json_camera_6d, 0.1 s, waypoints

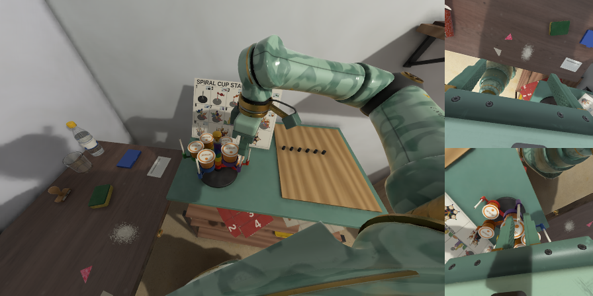R 59 0 412, -6 69 72, -40 64 -65, 17. L -472 100 220, 0 66 75, 11 -74 66, 110. Base. Camera 577, 0 -67 -75
{"right": {"position": [0.059, 0.000, 0.412], "rotation": [0.913, 0.331, -0.238, -0.402, 0.641, -0.654], "gripper": 0.017}, "left": {"position": [-0.472, 0.100, 0.220], "rotation": [-0.994, -0.078, 0.071, 0.105, -0.744, 0.660], "gripper": 0.110}, "base": [0.000, 0.000, 0.000]}

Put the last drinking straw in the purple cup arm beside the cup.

{"right": {"position": [0.065, -0.012, 0.399], "rotation": [0.913, 0.331, -0.239, -0.403, 0.641, -0.653], "gripper": 0.017}, "left": {"position": [-0.472, 0.099, 0.219], "rotation": [-0.994, -0.082, 0.072, 0.109, -0.741, 0.663], "gripper": 0.110}, "base": [0.000, 0.001, 0.000]}
